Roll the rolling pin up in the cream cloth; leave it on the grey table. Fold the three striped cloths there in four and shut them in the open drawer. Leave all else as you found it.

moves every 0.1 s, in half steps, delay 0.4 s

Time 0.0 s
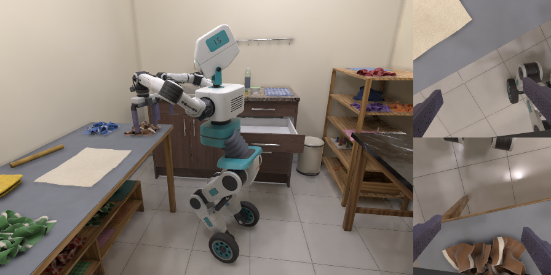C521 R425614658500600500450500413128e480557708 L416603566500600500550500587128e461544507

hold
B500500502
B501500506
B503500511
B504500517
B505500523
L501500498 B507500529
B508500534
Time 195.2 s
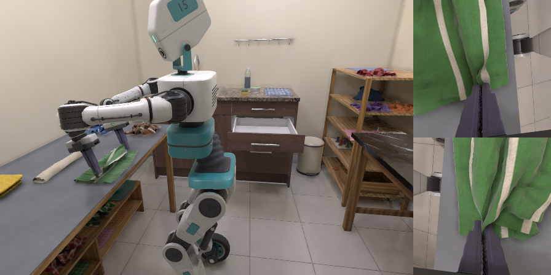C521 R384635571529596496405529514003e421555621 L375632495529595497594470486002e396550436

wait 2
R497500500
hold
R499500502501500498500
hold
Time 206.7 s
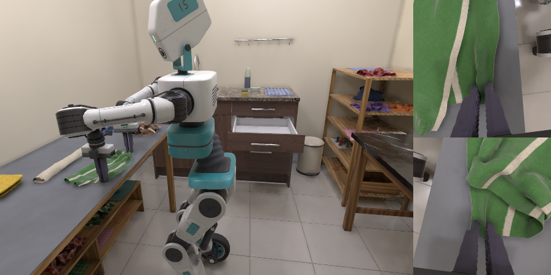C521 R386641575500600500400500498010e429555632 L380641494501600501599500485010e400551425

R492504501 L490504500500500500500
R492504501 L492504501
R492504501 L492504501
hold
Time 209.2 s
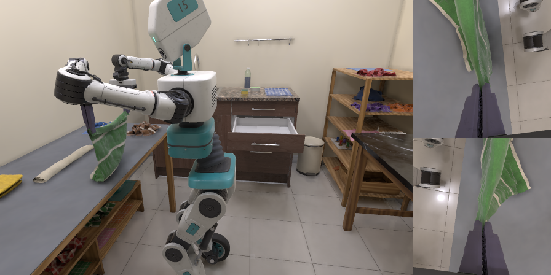C521 R389583574499600500401499514002e434527633 L377583493500600501599500485002e406524424

R551470494500500503500e532468508 L553470491499500504500
R550488491 L552488493
R550500491500500503500 L552502493500500500500
R552506493 L552506493e518494481
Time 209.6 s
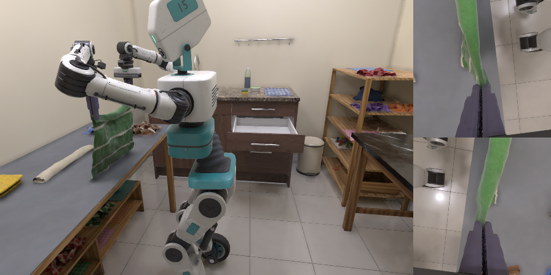C521 R398566573496600501401496514002e439520633 L386566492497600502599504485002e410518422

R552508493 L551508494500500500500
R543506494 L543508494
R532506495500500500500 L532506495500500500500
R517504498 L517504498
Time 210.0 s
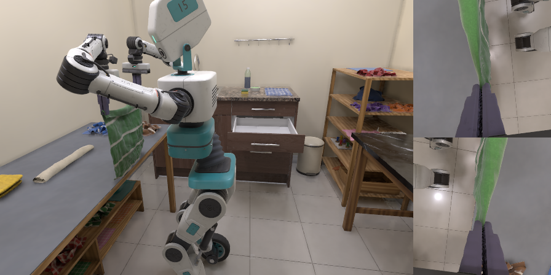C521 R409563571493600502401493514002e444516636 L397563490494600502599506485002e414516418

hold
hold
hold
hold
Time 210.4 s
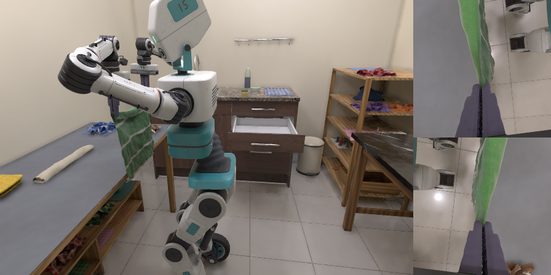C521 R418564570493600502401493514002e447515637 L407564489493600502599507485003e417515415

hold
hold
hold
hold
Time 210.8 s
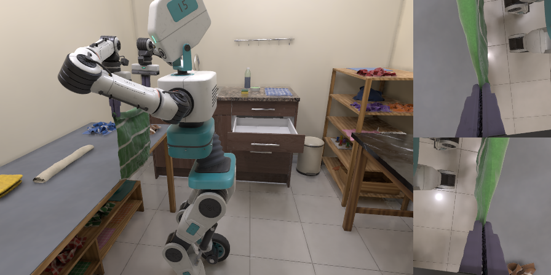C521 R419564570493600502401493514002e448515638 L407564489493600502599507485003e417515415

hold
hold
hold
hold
